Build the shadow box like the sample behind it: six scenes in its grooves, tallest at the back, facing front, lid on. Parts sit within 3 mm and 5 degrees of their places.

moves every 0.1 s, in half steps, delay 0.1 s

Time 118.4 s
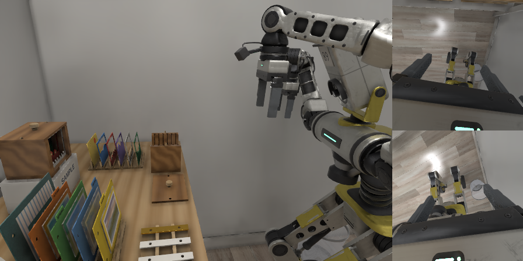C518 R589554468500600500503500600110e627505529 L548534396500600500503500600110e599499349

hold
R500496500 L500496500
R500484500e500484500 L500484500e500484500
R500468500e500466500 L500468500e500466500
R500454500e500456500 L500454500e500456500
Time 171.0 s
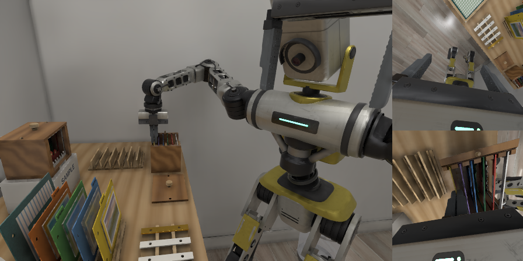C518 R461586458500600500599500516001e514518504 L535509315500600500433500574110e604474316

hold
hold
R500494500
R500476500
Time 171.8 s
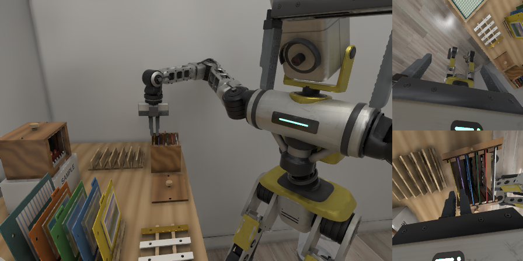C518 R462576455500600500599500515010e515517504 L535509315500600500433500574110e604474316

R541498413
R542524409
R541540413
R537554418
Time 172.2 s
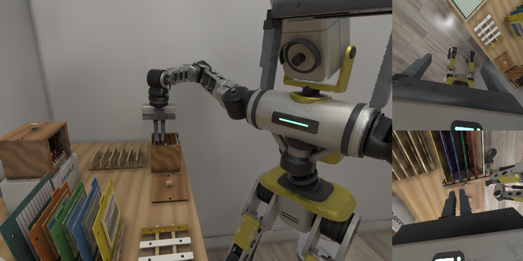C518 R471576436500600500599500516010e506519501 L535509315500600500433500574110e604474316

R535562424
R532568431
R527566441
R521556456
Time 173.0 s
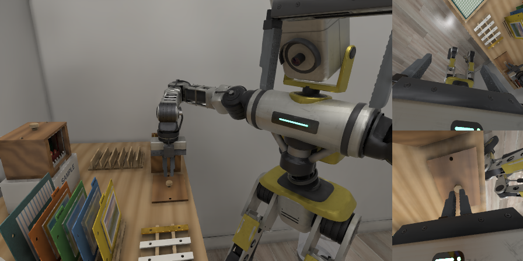C518 R480598415500600500599500515010e483539487 L535509315500600500433500574110e604474316

R502498501500500500534
hold
R500500500
hold
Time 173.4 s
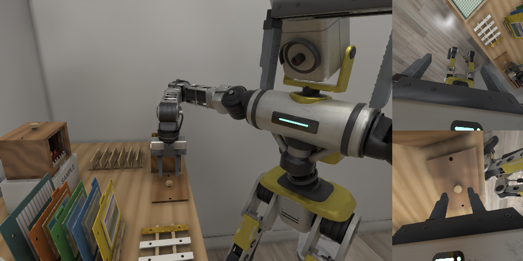C518 R481597415500600500599500515044e483539487 L535509315500600500433500574110e604474316

hold
R500514500
R502534501
R502544501
R502544501502498501500
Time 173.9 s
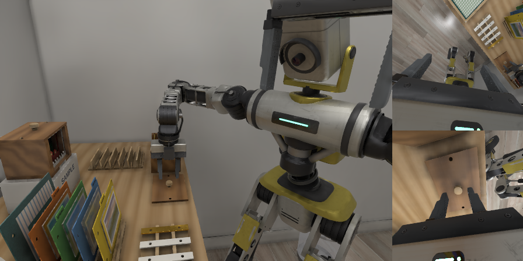C518 R481601415500600500599500515044e483539487 L535509315500600500433500574110e604474316

R502532501
R502514501
R500502500
hold
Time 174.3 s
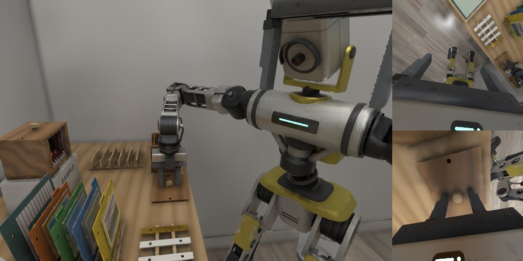C518 R481608415500600501599500516044e482541486 L535509315500600500433500574110e604474316

R500500500500500500460
R500500500500500500460
R500500500500500500470
hold
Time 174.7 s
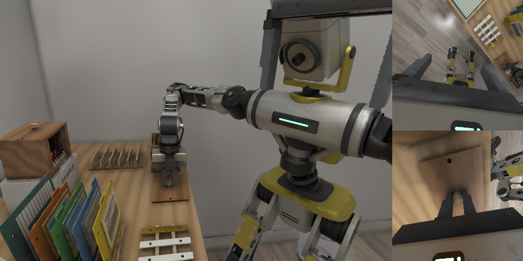C518 R481608415500600501599500516020e482541486 L535509315500600500433500574110e604474316

hold
R498484499
R498460499
R500434500
R500410500
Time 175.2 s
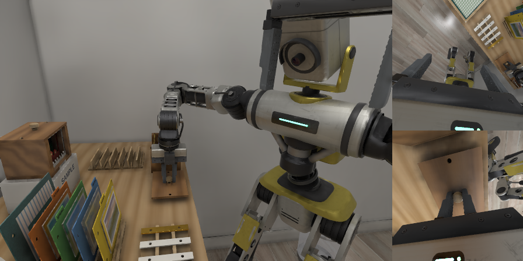C518 R481600415500600500599500516020e482539487 L535509315500600500433500574110e604474316

R494398508
R487398520
R474414541
R459438564e558450549
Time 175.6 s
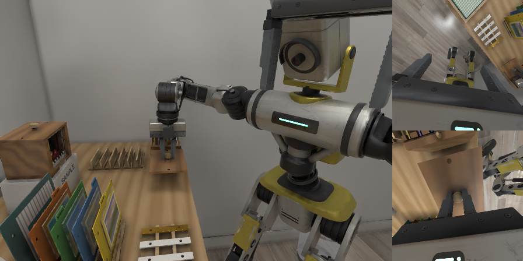C518 R479580418500600500599500517020e484536488 L535509315500600500433500574110e604474316

R447464580
R442486587500502500500
R442500587
R442504587
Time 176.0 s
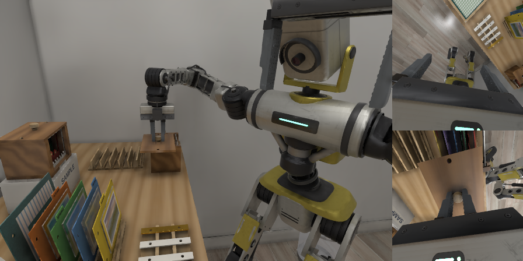C518 R468574436500600500599500516020e499524498 L535509315500600500433500574110e604474316

R452506574
R466504555
R480502533
hold
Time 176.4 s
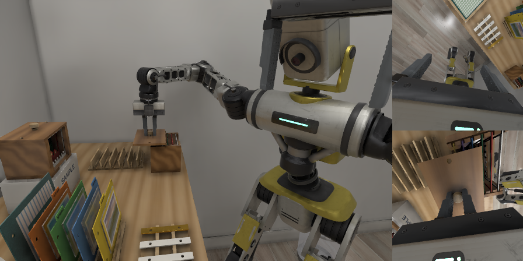C518 R458575450500600500599500516020e508519502 L535509315500600500433500574110e605474316

R499500502500500500500
hold
hold
R511500506
R530500517e534492511
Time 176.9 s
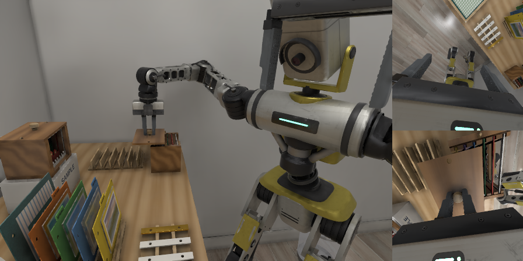C518 R458575451500600500599500516020e508519502 L535509315500600500433500574110e605474316

R547498528e557490518
R556498535
R550504530
R534510521
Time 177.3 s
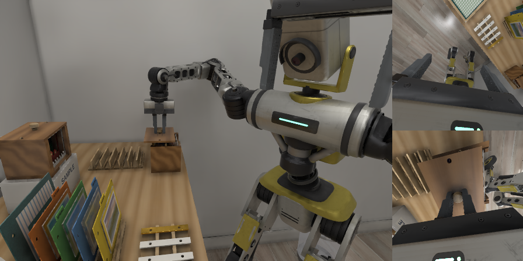C518 R469575458500600500599500516020e523516506 L535509315500600500433500574110e604474316

R517514510
R506516505
R502516501
R500516500
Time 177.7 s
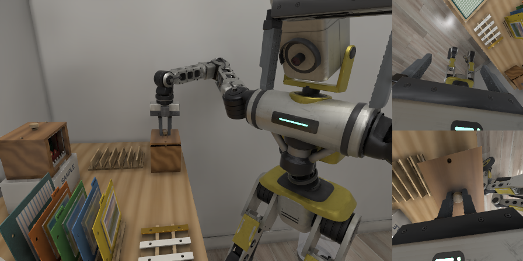C518 R472578459500600500599500516020e526516506 L535509315500600500433500574110e604474316

R500512500
hold
hold
R500502500500500500539
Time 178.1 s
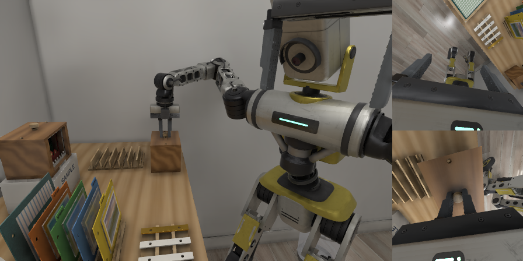C518 R472580459500600500599500516020e526516506 L535509315500600500433500574110e605474316

hold
hold
hold
R500494500
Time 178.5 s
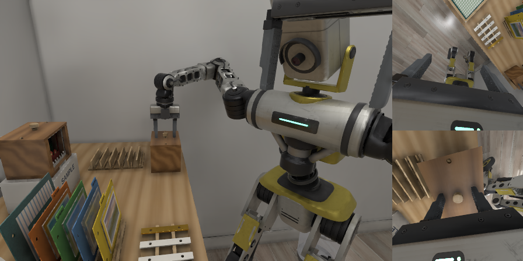C518 R472580459500600500599500516059e526516506 L535509315500600500433500574110e605474316

R500476500
R500456500
R507438500
R517430498
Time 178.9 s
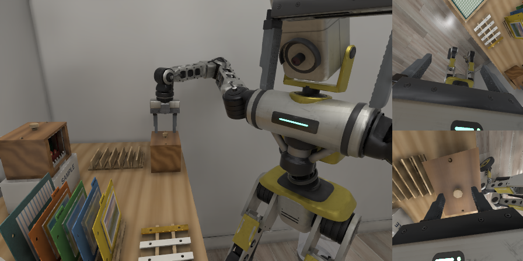C518 R472571459500600500599500516059e527515506 L535509315500600500433500574110e605474316

R531428496e522498501
R541434496
R538450496
R528466496
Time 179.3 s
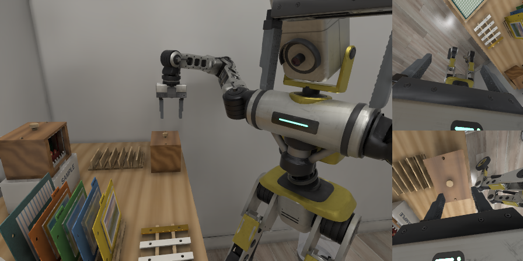C518 R480557458500600500599500516059e533514506 L535509315500600500433500574110e604474316

R514484498
hold
hold
hold
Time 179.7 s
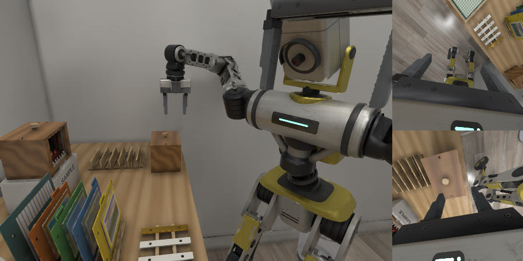C518 R482555458500600500599500516059e534513506 L535509315500600500433500574110e604474316

hold
hold
hold
hold
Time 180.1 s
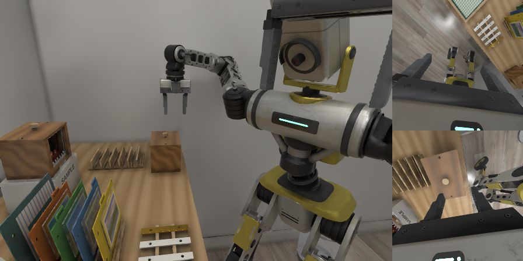C518 R482555458500600500599500516059e534513506 L535509315500600500433500574110e604474316

hold
hold
hold
hold
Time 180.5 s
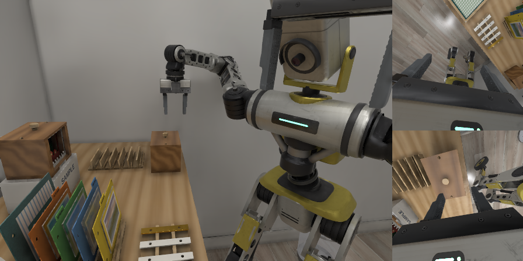C518 R482555458500600500599500516059e534513506 L535509315500600500433500574110e604474316

done
